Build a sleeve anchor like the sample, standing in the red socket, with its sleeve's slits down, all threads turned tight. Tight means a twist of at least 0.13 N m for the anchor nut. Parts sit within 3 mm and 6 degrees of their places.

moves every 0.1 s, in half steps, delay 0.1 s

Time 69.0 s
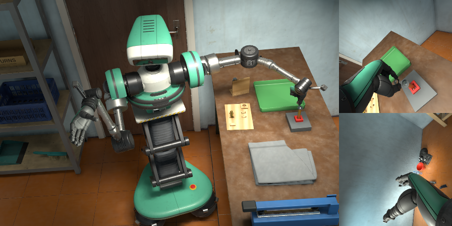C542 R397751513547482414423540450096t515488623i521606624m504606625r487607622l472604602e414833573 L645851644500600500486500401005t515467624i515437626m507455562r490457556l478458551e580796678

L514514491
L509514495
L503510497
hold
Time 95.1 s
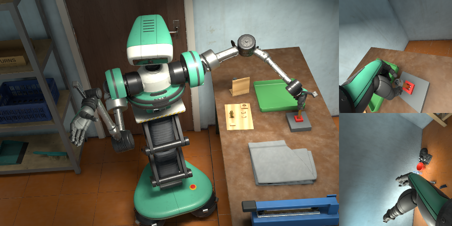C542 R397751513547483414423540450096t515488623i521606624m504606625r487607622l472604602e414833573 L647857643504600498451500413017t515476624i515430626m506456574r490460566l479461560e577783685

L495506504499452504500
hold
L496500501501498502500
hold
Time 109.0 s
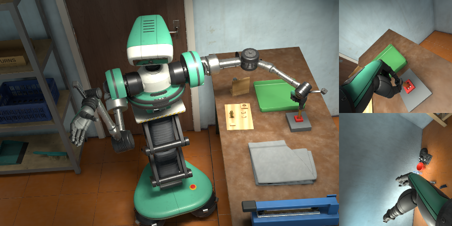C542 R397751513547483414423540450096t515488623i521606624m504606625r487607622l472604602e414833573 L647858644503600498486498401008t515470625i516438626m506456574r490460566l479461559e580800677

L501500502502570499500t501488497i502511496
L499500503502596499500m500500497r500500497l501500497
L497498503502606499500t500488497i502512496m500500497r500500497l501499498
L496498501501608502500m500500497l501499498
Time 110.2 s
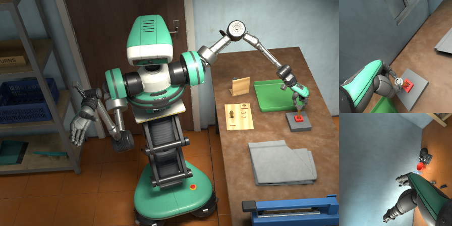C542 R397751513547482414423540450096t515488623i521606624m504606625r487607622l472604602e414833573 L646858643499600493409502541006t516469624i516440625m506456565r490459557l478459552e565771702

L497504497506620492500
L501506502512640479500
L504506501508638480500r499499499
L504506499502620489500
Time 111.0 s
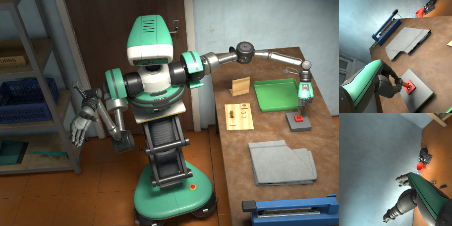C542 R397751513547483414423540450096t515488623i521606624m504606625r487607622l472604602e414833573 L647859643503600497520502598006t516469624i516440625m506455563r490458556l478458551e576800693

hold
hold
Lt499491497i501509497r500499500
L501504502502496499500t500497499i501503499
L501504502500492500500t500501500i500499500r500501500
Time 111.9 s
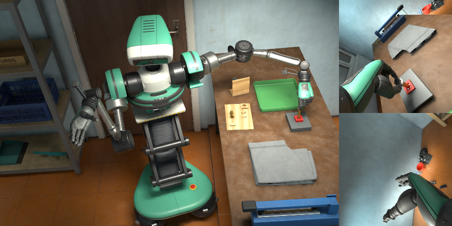C542 R397751513547483414423540450096t515488623i521606624m504606625r487607622l472604602e414833573 L647859643502600498502502600009t515471624i515438625m506455563r490458556l478458551e573799699

L499500503498400501500t501506500i500494500m500501505r500500503l501502503
L500498500497412499500i500494500m500501504r500501504l501503504
L501498497497426499500t500501500i500498500m500502508r500501507l500501503
L500498500497434499500m500501507l500501502
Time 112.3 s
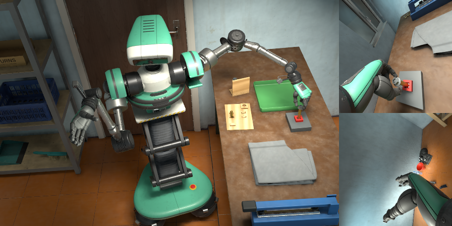C542 R397751513547482414423540450096t515488623i521606624m504606625r487607622l472604602e414833573 L647859644502600498438502578018t516477624i515431626m506456566r490459559l478460554e566788709

L501498502498438501500m500500506r500500504l500500502
L498498501498440501500i500501500m500500502r500500502e504418439
L497500499499442503500t499499500m500499502r500500502l501500502e505444447
L499502498499434503500
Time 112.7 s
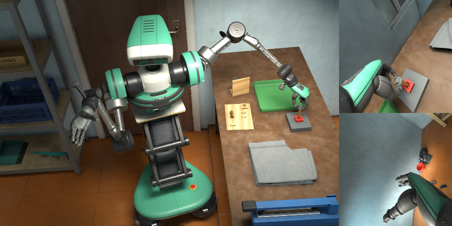C542 R397751513547482414423540450096t515488623i521606624m504606625r487607622l472604602e414833573 L647859644503600498410503544018t516476624i515430625m506457573r490459564l478460556e565771701

L503500501498418501500l500500502
L503498501497406499500l500500502
L503496501497396499500
L503498501498388501500
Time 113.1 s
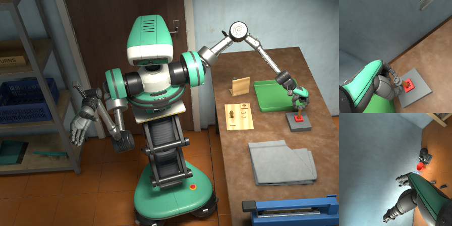C542 R397751513547483414423540450096t515488623i521606624m504606625r487607622l472604602e414833572 L646859643502600498400502492017t515475624i515430626m507456574r490460566l478461558e568768694

L502500499499386503500
L501500497499386503500
L501498497499386503500
L498500501499396503500
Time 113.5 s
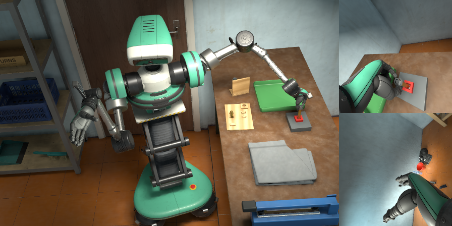C542 R397751513547483414423540450096t515488623i521606624m504606625r487607622l472604602e414833572 L647858643503600497436500423017t515475624i515431626m507456574r490460566l478461559e576780685

L495504504499434503500
L495504504499474503500
hold
hold
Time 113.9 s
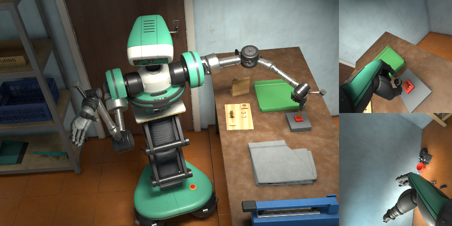C542 R398751513547483414423540450096t515488623i521606624m504606625r487607622l472604602e414833572 L647859644503600498480498402017t515475624i515431626m507456574r490460566l478461559e580797679

hold
hold
L499502498
hold
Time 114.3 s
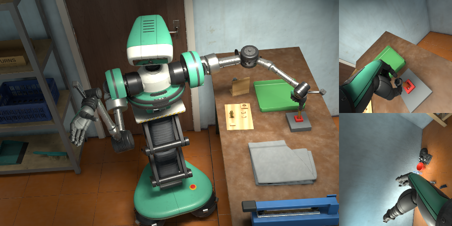C542 R397751513547483414423540450096t515488623i521606624m504606625r487607622l472604602e414833573 L647859644502600498480498402017t515475624i515431626m507456574r490460566l478461559e580797679

hold
hold
L500500500500498500500t500496500i499505500
L502498499500496500500
L502498499500494500500t500496500i500506500
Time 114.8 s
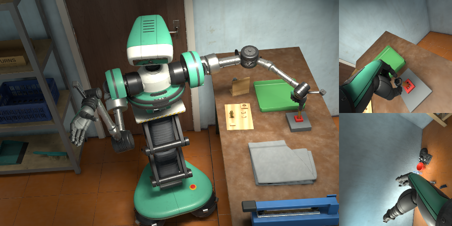C542 R397751513547482414423540450096t515488623i521606624m504606625r487607622l472604602e414833573 L646859643502600498480498402016t515475624i515431626m507456574r490460566l478461559e580797678

L502496499500494500500t500496500i501506500
Lt500496500i501506500
Li501506500
L501498502500504500500t500499500i500503499
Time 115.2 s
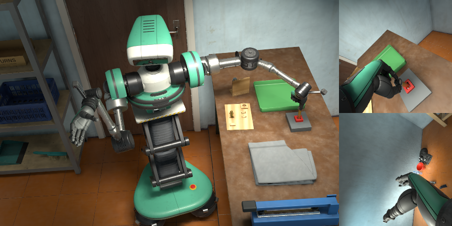C542 R397751513547483414423540450096t515488623i521606624m504606625r487607622l472604602e414833573 L647858643502600498484498401008t515470624i515438626m507456574r490460566l478461559e580800678

L501500502500512500500t501494498i501507497m500500498r500500499l501500499
L500500500502540499500t501489497i501510496m500500497r500500497l501500497
L500500500501576497500t501488496i502511496
L499500503502602499500m500500497r500500497
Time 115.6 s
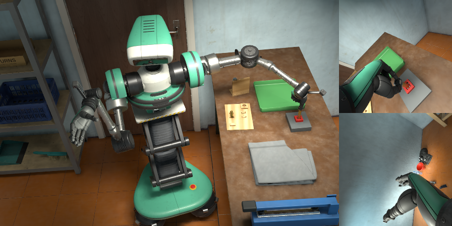C542 R397751513547483414423540450096t515488623i521606624m504606625r487607622l472604602e414833573 L647858643503600498472499404007t516470624i516440625m507456573r490460565l479461558e580794680

L496498506503608501500m500500497r500500497l500500498
L497498503502610499500t500490497m500500497l500500498
L498498501500610500500m500500497r500500497l500499498
L498498501500610500500
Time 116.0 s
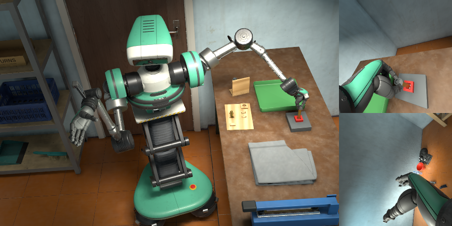C542 R397751513547482414423540450096t515488623i521606624m504606625r487607622l472604602e414833573 L647858643503600498414501449006t516469624i516440625m507456569r490460561l479460555e572773688

L497500499502610499500m500500497r500499497l500499498
L497500499500606500500
L501500496488586502500m500500497r500499497l500499498
L504498492481572507500
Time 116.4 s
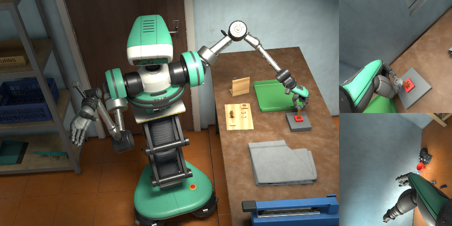C542 R397751513547482414423540450096t515488623i521606624m504606625r487607622l472604602e414833573 L646858644501600498403501523006t516469624i516440625m507456566r490459558l478459553e566767696

L503500490489580506500m500500497r500499498l500499498
L498504494503604497500
L499506498510626486500
L502506499509630484500
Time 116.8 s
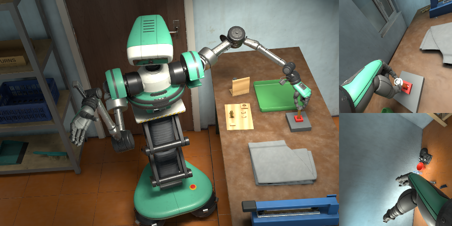C542 R397751514548482414423540450096t515488623i521606624m504606625r487607622l472604602e414833573 L647858644497600494431502573006t516469624i516440625m507456563r490458556l478458551e566786708

L502506499505622490500
L502504499502604495500
L502502499502564499500
L500502500501526502500
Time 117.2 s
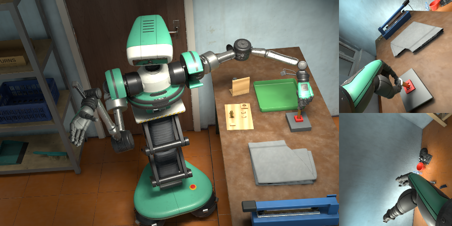C542 R397751513547483414423540450096t515488623i521606624m504606625r487607622l472604602e414833573 L647859643503600498508502600006t516469624i516440625m507456563r490458556l478458551e574799697

hold
hold
hold
hold
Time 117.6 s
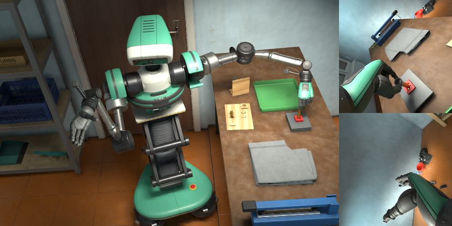C542 R397751513547482414423540450096t515488623i521606624m504606625r487607622l472604602e414833573 L647859643502600497520502598006t516469624i516440625m507456563r490458556l478458551e576800692

Lt499493498i501508498m500499500r500499500
L501504502502498499500t500498500i500502500m500499500
L501504502502492499500t500501500i500499500m500501500r500501500
L501504502500480500500t500502500i500499500m500501500r500501500
L500504500500444500500t500502500i500498500
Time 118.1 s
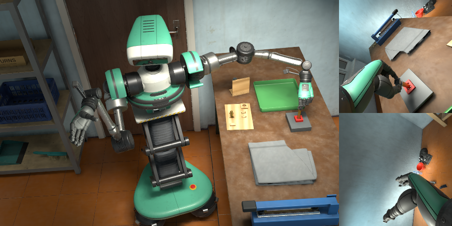C542 R397751513547482414423540450096t515488623i521606624m504606625r487607622l472604602e414833573 L647859643503600498518502598008t516470624i515439626m507455563r490458556l478458551e576800693

L501504502501410502500t501502500i500497500
L499502504498396501500t501504500i500496500
L499500503498400501500t501504500i500497499
L498498501497412499500t501503500i500498499
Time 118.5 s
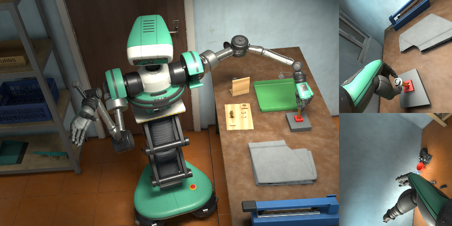C542 R397751513547482414423540450096t515488623i521606624m504606625r487607622l472604602e414833573 L647859644502600499466502594013t516474624i515435626m507456563r490458556l478458551e569795706

L500498500497424499500t501500500
L500498500497432499500t500498500i500501500
L500498500498438501500e502408444
L500498500498440501500
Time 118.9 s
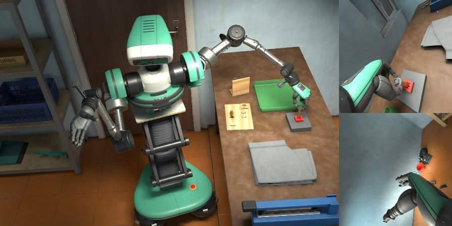C542 R397751513547483414423540450096t515488623i521606624m504606625r487607622l472604602e414833573 L647859644502600498421503561016t516475624i515433625m507456563r490458556l478458551e565779706

L497500499498440501500e505448447
L497502499498432501500
L503498501498418501500
L505498502498406501500
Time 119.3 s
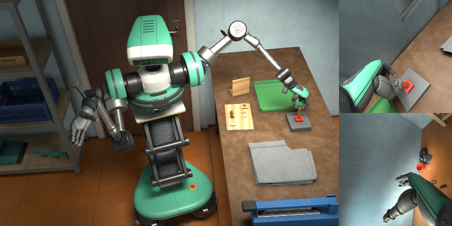C542 R397751513547483414423540450096t515488623i521606624m504606625r487607622l472604602e414833572 L646859643502600498402502522014t516474624i515434625m507456563r490458556l478458551e566767696

L503498501498396501500
L502500499498390501500
L502500499498386501500i500498500m500500501r500500501l500500501
L501500497498384501500t500501500m500501506r500501502l500502504
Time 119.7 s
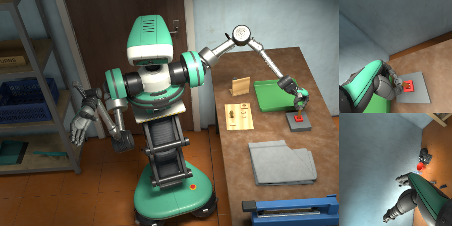C542 R397751513547483414423540450096t515488623i521606624m504606625r487607622l472604602e414833572 L647859643503600497412501453014t516474624i515435625m507456563r490458556l478458551e572772689

L499498498499384503500t499501500i500497500m499500507r500501506l501503504
L498500501499398503500m499499507r500501504l500501504
L495504504499438503500m500500503r499499505l500500502
Lm500500502r500500505l500500502
